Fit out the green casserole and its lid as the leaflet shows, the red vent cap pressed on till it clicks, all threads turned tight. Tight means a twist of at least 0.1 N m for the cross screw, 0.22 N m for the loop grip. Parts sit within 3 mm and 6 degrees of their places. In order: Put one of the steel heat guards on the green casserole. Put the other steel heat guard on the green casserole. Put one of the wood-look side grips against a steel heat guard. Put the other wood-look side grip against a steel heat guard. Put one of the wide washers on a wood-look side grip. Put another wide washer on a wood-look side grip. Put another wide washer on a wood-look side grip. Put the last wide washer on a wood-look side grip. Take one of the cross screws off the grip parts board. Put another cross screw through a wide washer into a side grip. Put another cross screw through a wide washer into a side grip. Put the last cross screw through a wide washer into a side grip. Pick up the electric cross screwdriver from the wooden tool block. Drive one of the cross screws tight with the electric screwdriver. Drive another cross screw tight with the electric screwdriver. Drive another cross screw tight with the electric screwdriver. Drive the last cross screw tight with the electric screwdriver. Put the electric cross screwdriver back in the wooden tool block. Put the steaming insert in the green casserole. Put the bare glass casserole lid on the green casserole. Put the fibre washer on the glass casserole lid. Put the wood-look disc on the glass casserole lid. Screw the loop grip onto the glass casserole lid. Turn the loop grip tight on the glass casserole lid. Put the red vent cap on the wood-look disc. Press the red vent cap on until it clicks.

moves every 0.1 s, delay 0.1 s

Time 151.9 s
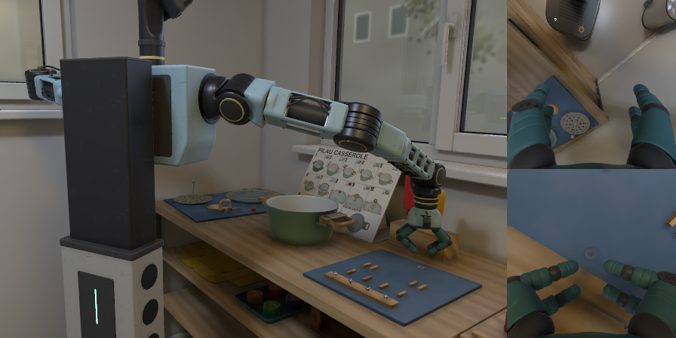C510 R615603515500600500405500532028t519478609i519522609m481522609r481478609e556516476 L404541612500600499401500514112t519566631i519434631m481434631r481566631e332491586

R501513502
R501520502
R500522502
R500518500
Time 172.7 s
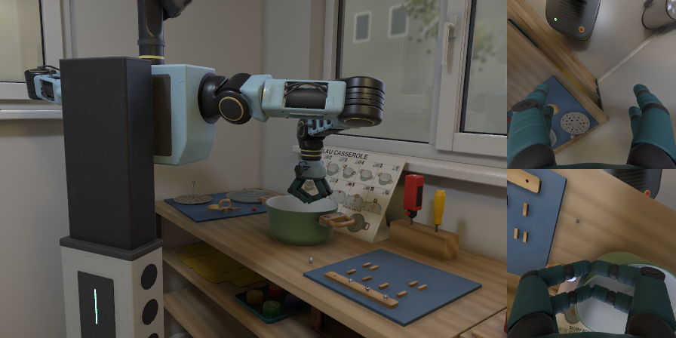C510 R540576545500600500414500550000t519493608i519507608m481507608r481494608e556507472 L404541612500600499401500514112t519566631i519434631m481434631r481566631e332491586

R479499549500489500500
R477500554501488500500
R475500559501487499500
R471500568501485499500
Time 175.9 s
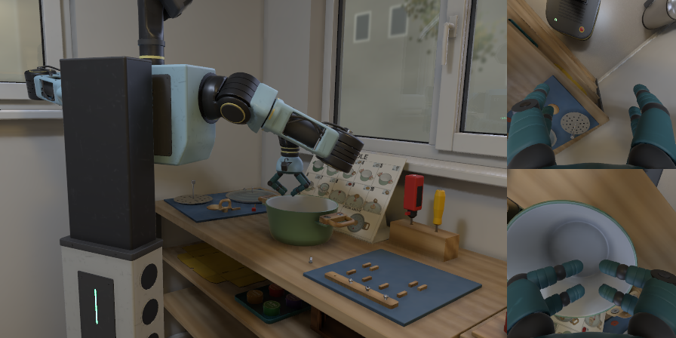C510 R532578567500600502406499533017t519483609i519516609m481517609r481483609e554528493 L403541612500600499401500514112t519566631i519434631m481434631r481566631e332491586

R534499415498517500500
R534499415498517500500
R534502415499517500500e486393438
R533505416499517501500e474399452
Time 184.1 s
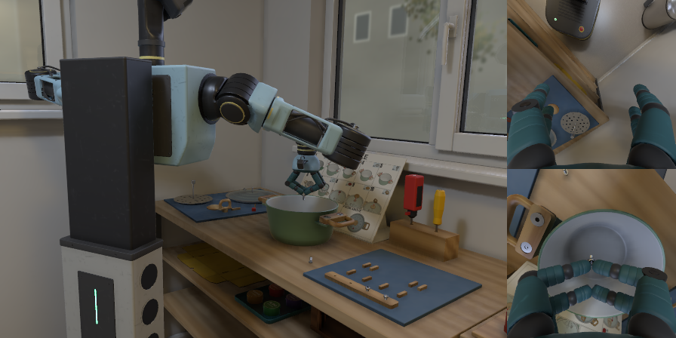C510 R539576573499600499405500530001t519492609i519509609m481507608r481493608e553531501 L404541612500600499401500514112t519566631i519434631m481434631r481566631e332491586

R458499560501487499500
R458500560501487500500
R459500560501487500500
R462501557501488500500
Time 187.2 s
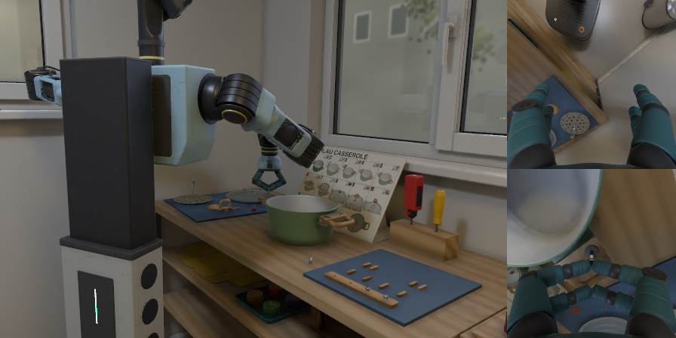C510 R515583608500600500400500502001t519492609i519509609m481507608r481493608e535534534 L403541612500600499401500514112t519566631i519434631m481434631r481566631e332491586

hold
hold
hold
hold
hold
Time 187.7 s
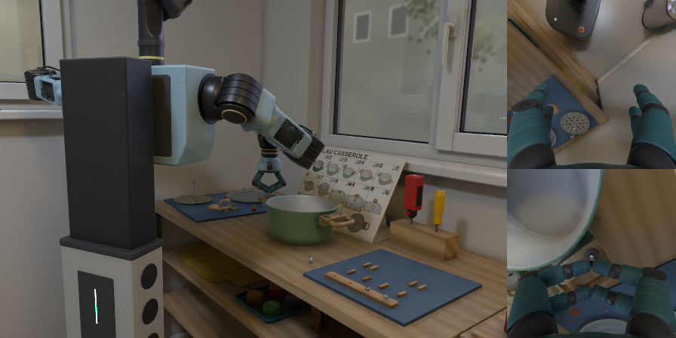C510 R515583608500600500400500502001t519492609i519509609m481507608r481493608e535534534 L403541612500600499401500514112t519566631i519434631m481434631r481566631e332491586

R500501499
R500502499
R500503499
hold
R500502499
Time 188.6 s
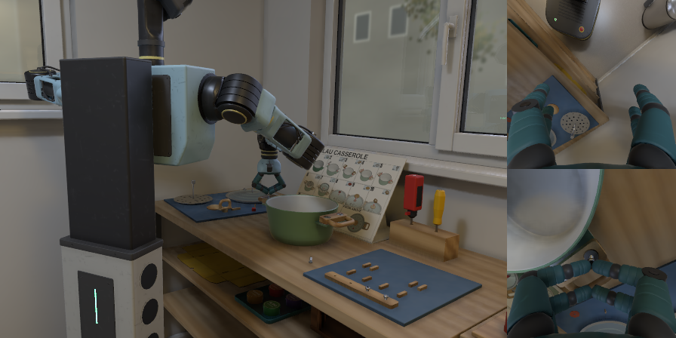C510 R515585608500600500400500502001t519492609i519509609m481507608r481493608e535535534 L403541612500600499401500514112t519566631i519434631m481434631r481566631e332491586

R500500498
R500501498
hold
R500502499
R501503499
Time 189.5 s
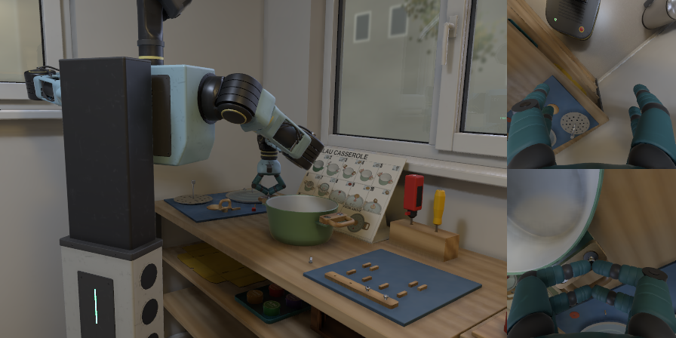C510 R515585608500600500400500502001t519492609i519508609m481507608r481493608e535535534 L403541612500600499401500514112t519566631i519434631m481434631r481566631e332491586

hold
hold
hold
hold
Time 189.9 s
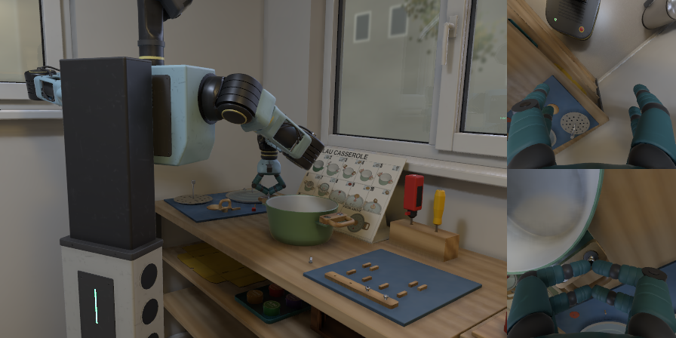C510 R515585608500600500400500502001t519491609i519508609m481507608r481493608e535535534 L403541612500600499401500514112t519566631i519434631m481434631r481566631e332491586

R501500499
hold
R500500498
hold
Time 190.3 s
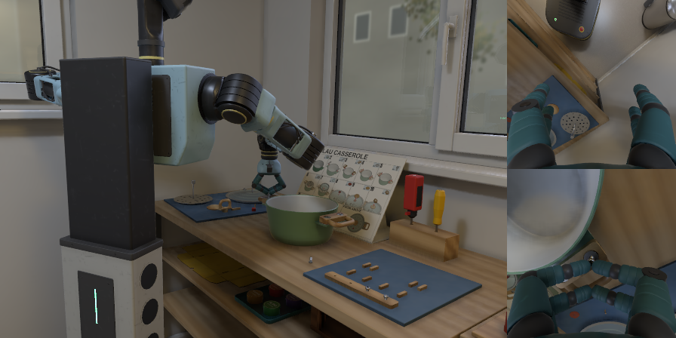C510 R515585608500600500400500502001t519491609i519508609m481507608r481493608e535535534 L403541612500600499401500514112t519566631i519434631m481434631r481566631e332491586

R499500498
R500500499
hold
R501500499
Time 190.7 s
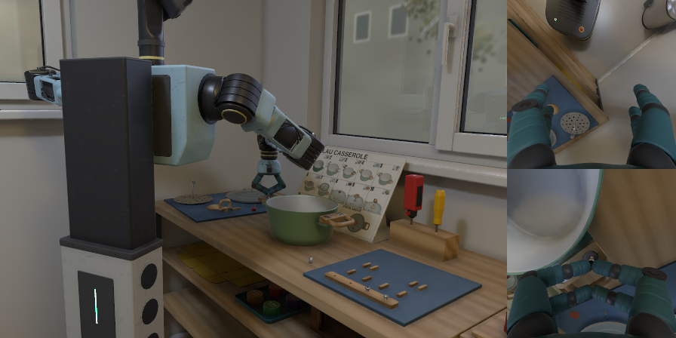C510 R515585608500600500400500502001t519491609i519508609m481507608r481493608e535535534 L403541612500600499401500514112t519566631i519434631m481434631r481566631e332491586

R502500499
hold
R502500499
hold
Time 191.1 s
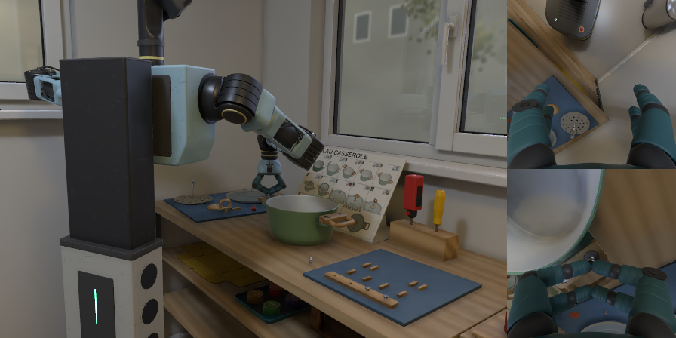C510 R515585608500600500400500502001t519491610i519508608m481507608r481493608e535535534 L403541612500600499401500514112t519566631i519434631m481434631r481566631e332491586

hold
R500500499
R499500499
hold
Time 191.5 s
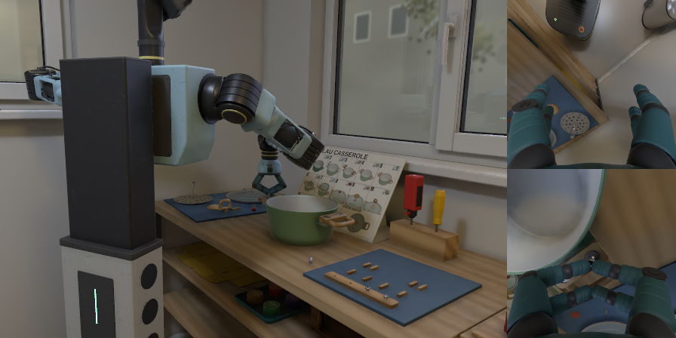C510 R515585608500600500400500502001t519491610i519508608m481507608r481493608e535535534 L403541612500600499401500514112t519566631i519434631m481434631r481566631e332491586

hold
hold
hold
R500501498
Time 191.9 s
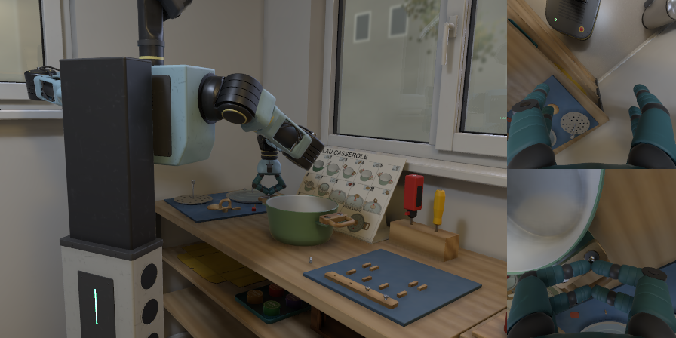C510 R515585608500600500400500502001t519491609i519508608m481507608r481493608e535535534 L403541612500600499401500514112t519566631i519434631m481434631r481566631e332491586

hold
R500502498
R500503499
hold
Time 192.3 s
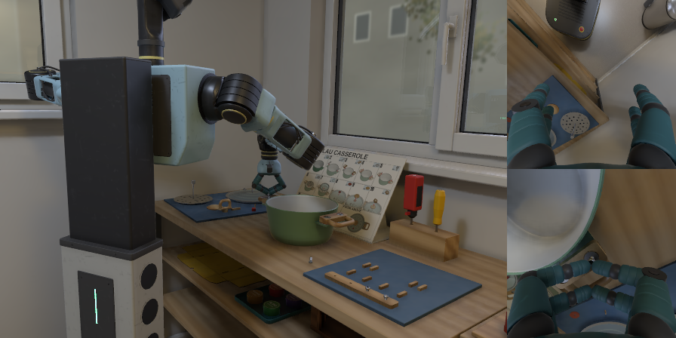C510 R515585608500600500400500502001t519491609i519508608m481507608r481493608e535535534 L403541612500600499401500514112t519566631i519434631m481434631r481566631e332491586

R500499499
hold
hold
hold
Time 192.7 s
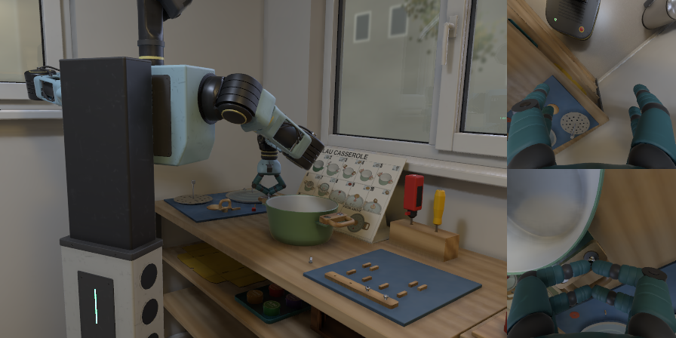C510 R515585608500600500400500502001t519491609i519508608m481507608r481493608e535535534 L403542612500600499401500514112t519566631i519434631m481434631r481566631e332491586

hold
hold
hold
R501498499
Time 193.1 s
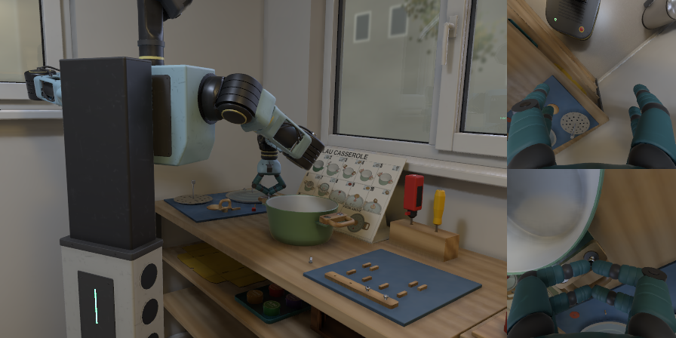C510 R515585608500600500400500502001t519491609i519508608m481507608r481493608e535535534 L403541612500600499401500514112t519566631i519434631m481434631r481566631e332491586

hold
R501498498i500499500
hold
R500500498
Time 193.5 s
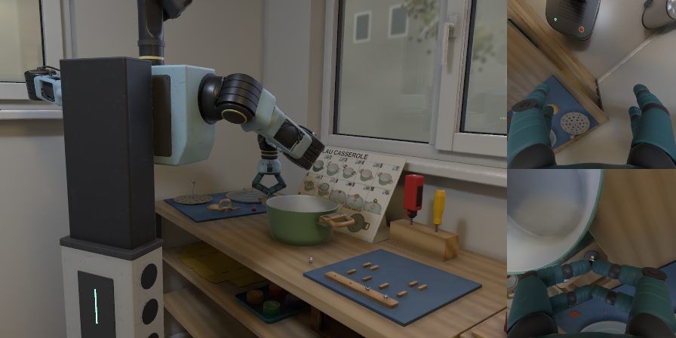C510 R515585608500600500400500502001t519492609i519508609m481507608r481493608e535535534 L403541612500600499401500514112t519566631i519434631m481434631r481566631e332491586

R500501498
R500502499
hold
R499500499
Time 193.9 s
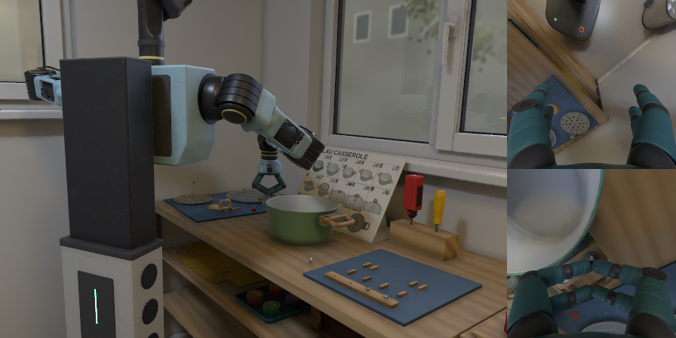C510 R515586608500600500400500502001t519492609i519509609m481507608r481493608e535535534 L403541612500600499401500514112t519566631i519434631m481434631r481566631e332491586

hold
hold
hold
R501500499t500502499i500497498
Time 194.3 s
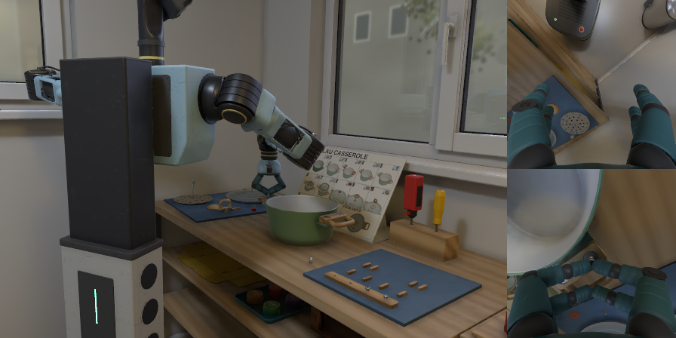C510 R515585608500600500400500502001t519492609i519509609m481507608r481493608e535535534 L403541612500600499401500514112t519566631i519434631m481434631r481566631e332491586

hold
R502500499
hold
hold
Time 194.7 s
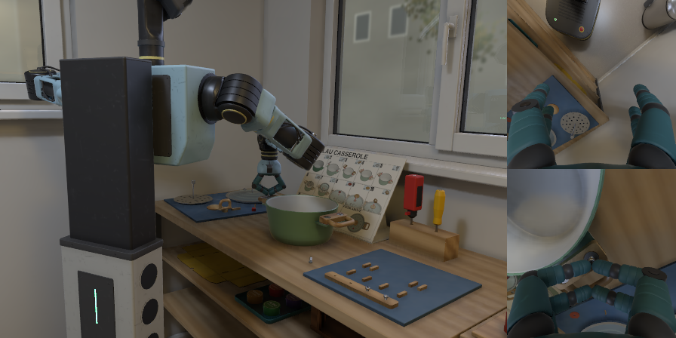C510 R515586608500600500400500502001t519492609i519509609m481507608r481493608e535535534 L403541612500600499401500514112t519566631i519434631m481434631r481566631e332491586

hold
hold
hold
hold
R500499498
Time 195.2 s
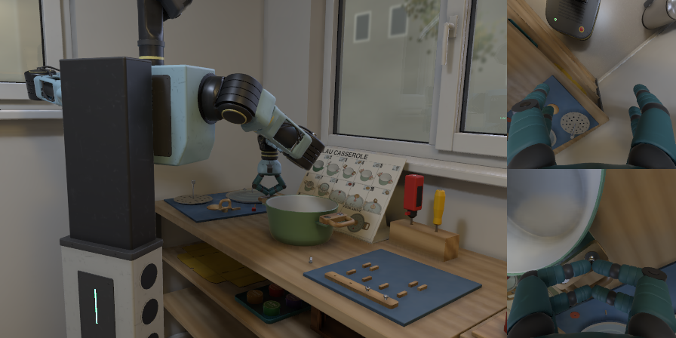C510 R515586608500600500400500502001t519492609i519509609m481507608r481493608e535535534 L403541612500600499401500514112t519566631i519434631m481434631r481566631e332491586

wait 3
R500500499
hold
R500501499
R500501499
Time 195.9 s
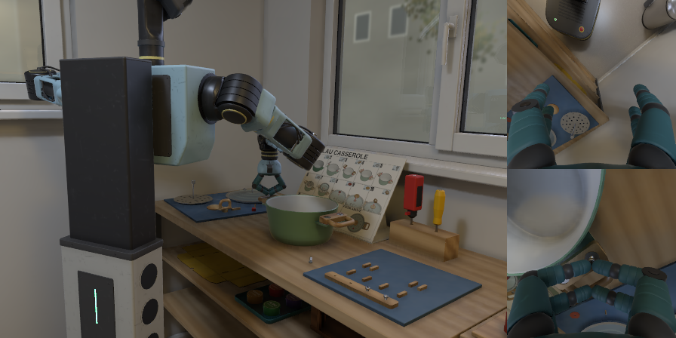C510 R515586608500600500400500502001t519492609i519509609m481507608r481493608e535535534 L403541612500600499401500514112t519566631i519434631m481434631r481566631e332491586

R500502499
R500502499
R500502499
R500502499
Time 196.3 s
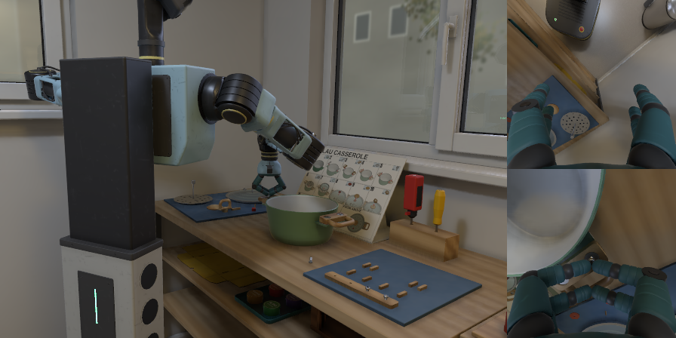C510 R515586608500600500400500502001t519492609i519509609m481507608r481493608e535535534 L403541612500600499401500514112t519566631i519434631m481434631r481566631e332491586

R500502499
hold
hold
Rt500501499i500498498
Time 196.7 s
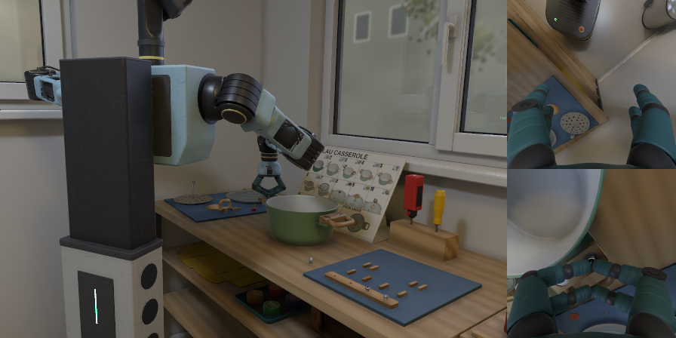C510 R515587608500600500400500502001t519492609i519509609m481507608r481493608e535535534 L403541612500600499401500514112t519566631i519434631m481434631r481566631e332491586

Rt500501500i500499500
Rt500499500i500501500m500501500r500499500
Rt500497500i500504500m500504500r500496500
Rt500494500i500506500m500506500r500494500
Rt500493500i500507500m500507501r500493501
Ri500504500
Rr500496501
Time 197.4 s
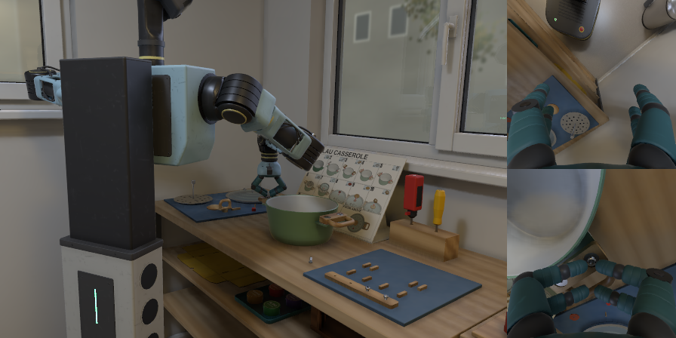C510 R515587608500600500400500502012t519486609i519514609m481513608r481487608e535536534 L403541612500600499401500514112t519566631i519434631m481434631r481566631e332491586

hold
hold
R501486497t500499500i500501500m500502500r500498500
R503474492500501500500
R511470473500506500500
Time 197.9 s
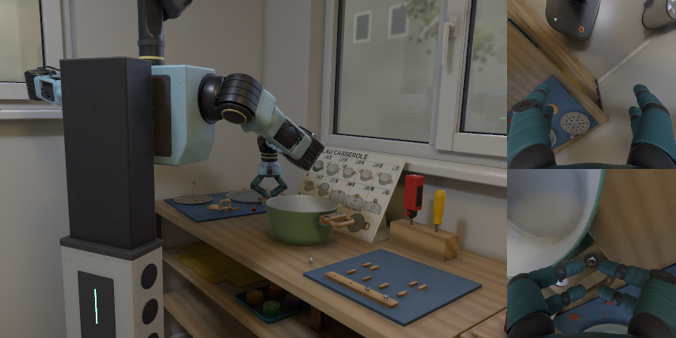C510 R515585608500600500400500502016t519484609i519516609m481516609r481484609e536535533 L403541612500600499401500514112t519566631i519434631m481434631r481566631e332491586

R521476451500510500500
R530486431500514500500
R535493421499515500500
R536498416499516500500
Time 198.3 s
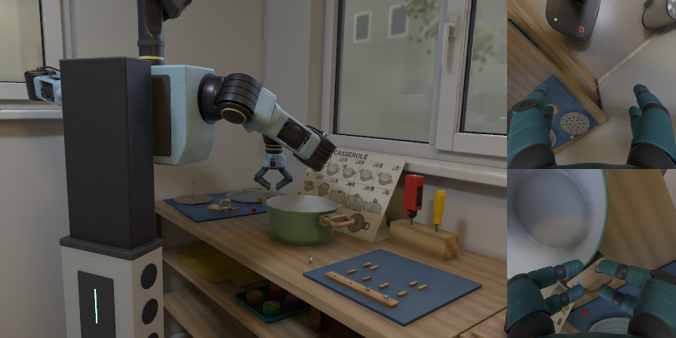C510 R521578593500600502401500512017t519483609i519516609m481517609r481483609e546535517 L403542612500600499401500514112t519566631i519434631m481434631r481566631e332492586

R536500415498516500500
R535500415498516500500
R535500415498516501500
R535499415498516501500
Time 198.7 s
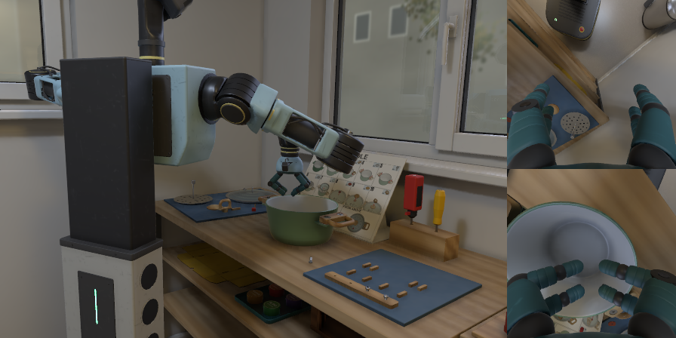C510 R532578567501600502405500530017t519483609i519516609m481517609r481483609e555527489 L403541612500600499401500514112t519566631i519434631m481434631r481566631e332491586

R536499415498516500500
R535500415498516500500
R535502416499516500500e478388448
R534506417499516501500
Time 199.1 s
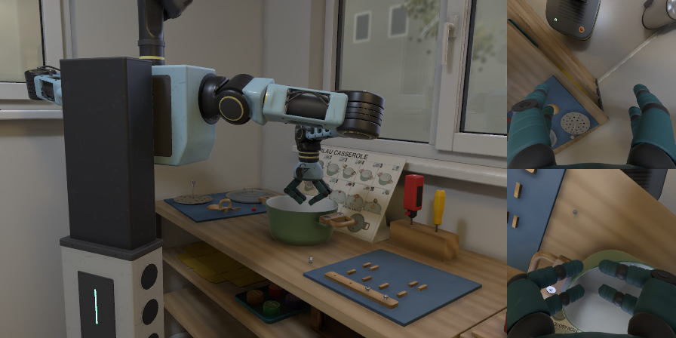C510 R543578540501600501411500546017t519483609i519516609m481517609r481483609e554495466 L404541612500600499401500514112t519566631i519434631m481434631r481566631e332491586

R534512418499516501500
R534519419499517500500
R534526420500517500500
R534530421500517500500
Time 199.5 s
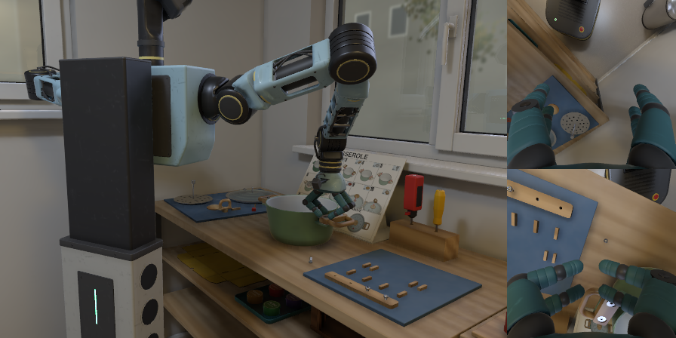C510 R554583514500600500421500561017t519483609i519516609m481517609r481483609e544474459 L403541612500600499401500514112t519566631i519434631m481434631r481566631e332491586

R533533422500516500500
R532533423499516499500
R530533426499515499500
R525530438499513499500
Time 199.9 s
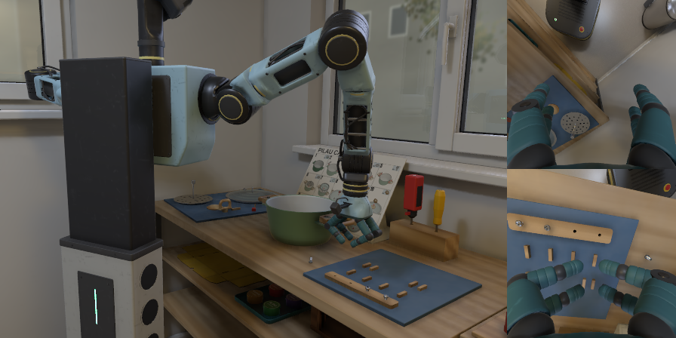C510 R564594490499600501433499574017t519483609i519516609m481517609r481483609e543473457 L404541612500600499401500514112t519566631i519434631m481434631r481566631e332491586

R519526453499510499500
R511517472
R505509486499503499500
hold
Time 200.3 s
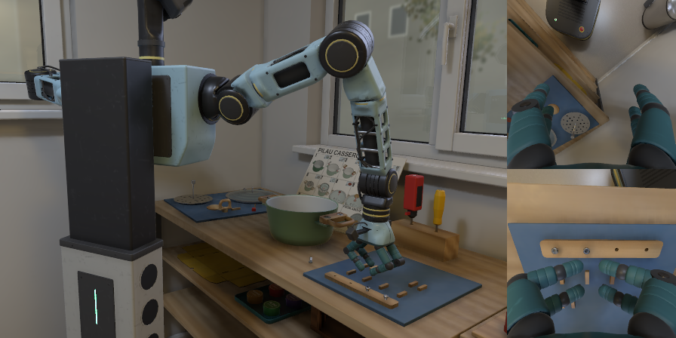C510 R570602475500600501441499581017t519483609i519516609m481517609r481483609e544478456 L404541612500600499401500514112t519566631i519434631m481434631r481566631e332491586

hold
hold
hold
hold
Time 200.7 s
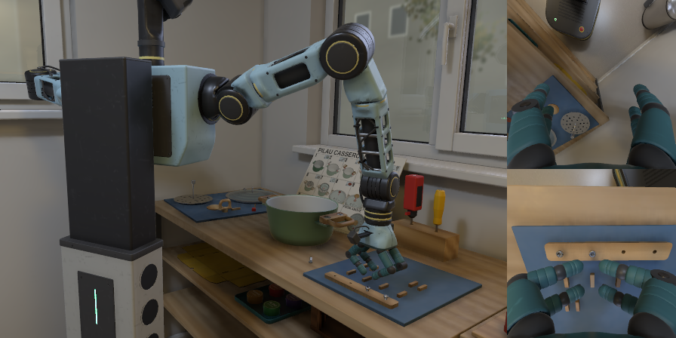C510 R570602474500600500442500581017t519483609i519516609m481517609r481483609e544478456 L404541612500600499401500514112t519566631i519434631m481434631r481566631e332491586

hold
R498499501
hold
hold
hold
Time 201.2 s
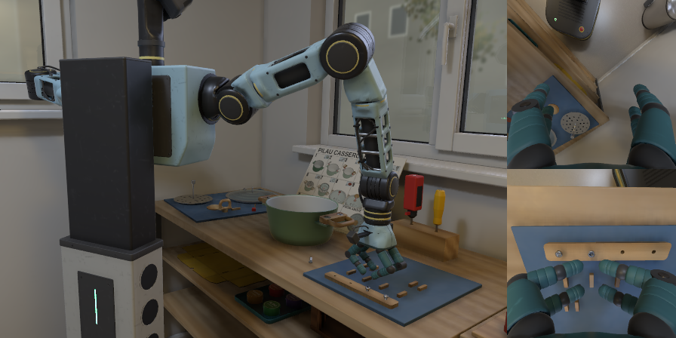C510 R570602475500600500442500581017t519483609i519516609m481517609r481483609e544477456 L404541612500600499401500514112t519566631i519434631m481434631r481566631e332491586

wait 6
R500506500
R500512500
R500517500
R499517500
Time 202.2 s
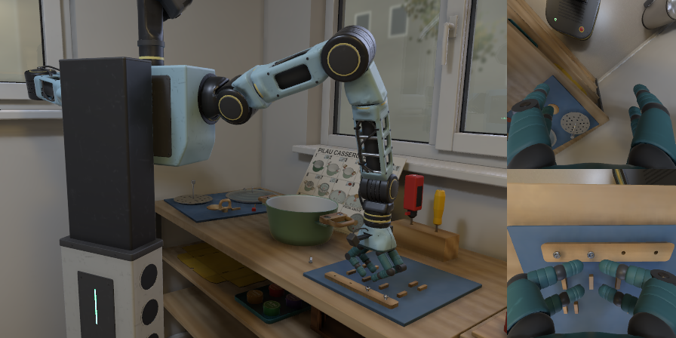C510 R570605475500600500442500581017t519483609i519516609m481517609r481483609e546480457 L404541612500600499401500514112t519566631i519434631m481434631r481566631e332491586

R499514499
R499511500
hold
R499503499
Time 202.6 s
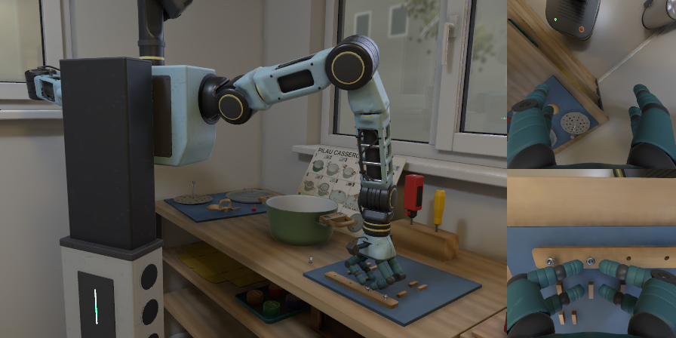C510 R570609475500600500442500581017t519483609i519516609m481517609r481483609e548483458 L404541612500600499401500514112t519566631i519434631m481434631r481566631e332491586

hold
R499500499t500505500i500495500m500495500r500505500
hold
Rt500505500i500495500r500505500
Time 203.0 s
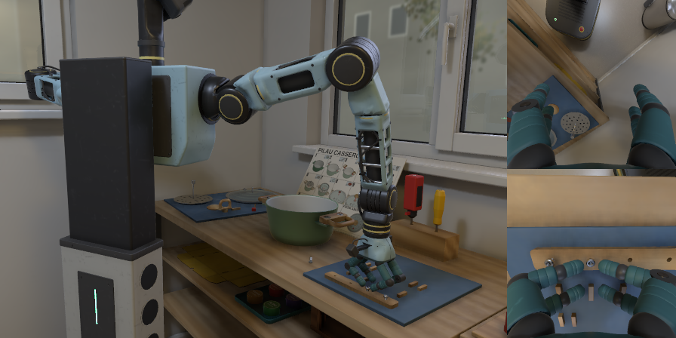C510 R570610475500600500442500581011t519487609i519513609m481514609r481486609e548483458 L404541612500600499401500514112t519566631i519434631m481434631r481566631e332491586

Rt500505499i500495499m500495500r500505500
Rt500505500i500495500m500495500r500505500
Rt500501500i500499500m500495500r500505500
Rt500499500i500501500m500495500r500505500
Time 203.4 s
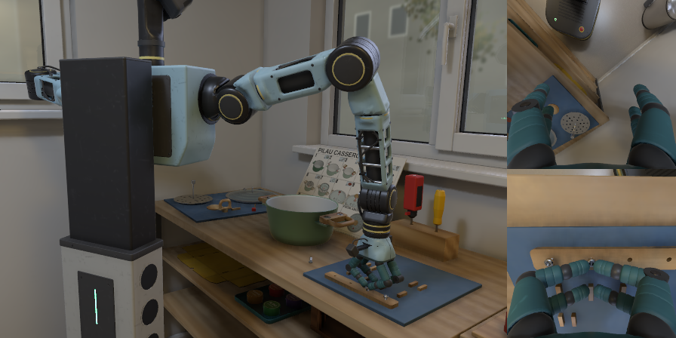C510 R570610475500600500442500581002t519491609i519509609m481509609r481491609e548483458 L404541612500600499401500514112t519566631i519434631m481434631r481566631e332491586

Rt500500499i500499500m500497500r500503500
Rt500503499i500497499m500499499r500501499
hold
hold
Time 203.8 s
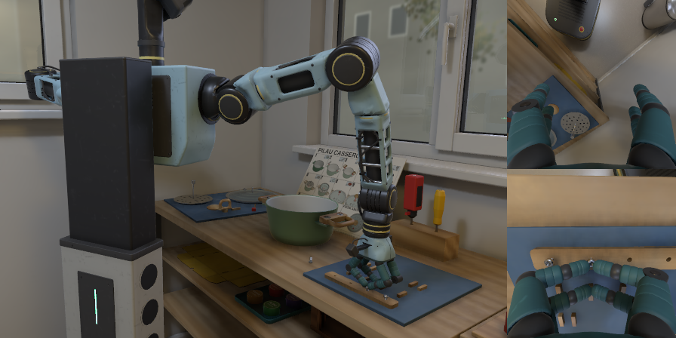C510 R570609475500600500442500581001t519492609i519509609m481507609r481493609e548483458 L404541612500600499401500514112t519566631i519434631m481434631r481566631e332491586

Ri500498499
hold
hold
R500495499
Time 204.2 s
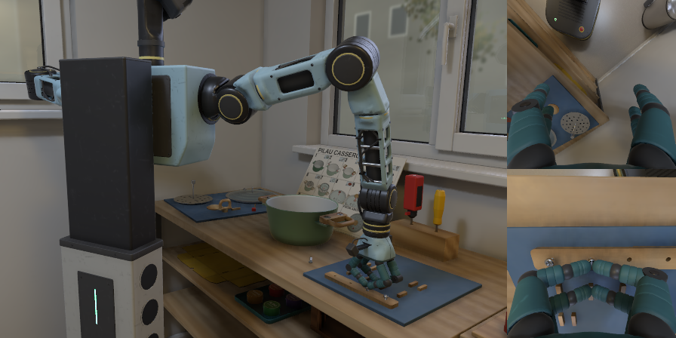C510 R570609475500600500442500581001t519492609i519509609m481507608r481493608e548483458 L404541612500600499401500514112t519566631i519434631m481434631r481566631e332491586

R499488500
R500478502500498500500
R499471508500497500500e488480493
R499467523500494500500e489481495
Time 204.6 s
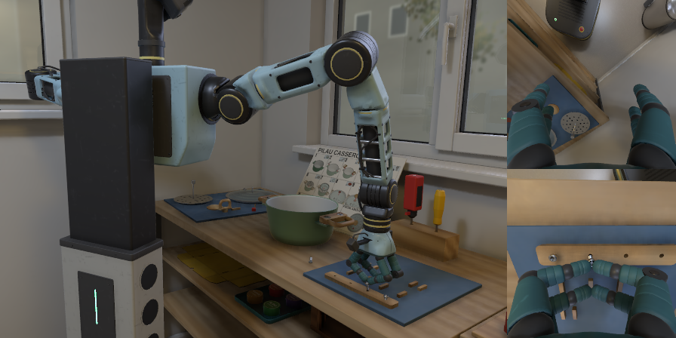C510 R570604476500600500441500581001t519492609i519509609m481507608r481493608e546479457 L404541612500600499401500514112t519566631i519434631m481434631r481566631e332491586

R499467539500492500500e492485498
R500468552500490500500
R500469560500489500500i500497498m500499499r500501499
R500470562500489500500
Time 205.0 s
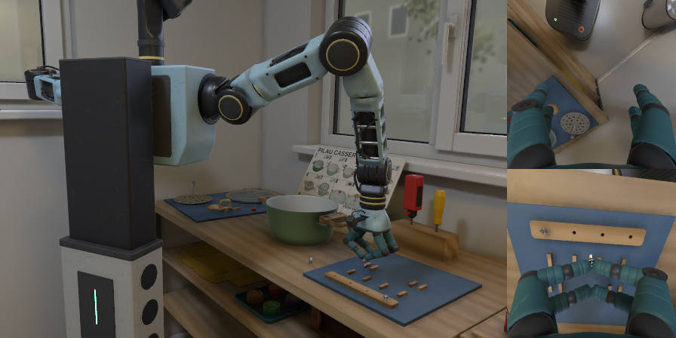C510 R570594490500600500433501574001t519492609i519509609m481507608r481493608e544475457 L404541612500600499401500514112t519566631i519434631m481434631r481566631e332491586

R499471562501489500500
R499471561501489500500
R498471561501489501500
R494473560501489500500
